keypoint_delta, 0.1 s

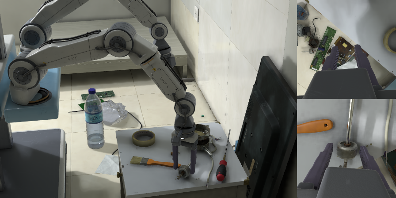R 104 963 1415, 0 100 0, 88 0 -47, 52. L 73 842 1783, 19 97 -15, -60 0 -80, 31. Camera 996, -1 44 90, 100 2 0

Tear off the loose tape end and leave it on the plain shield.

R501507499500500500500500500 L500500500
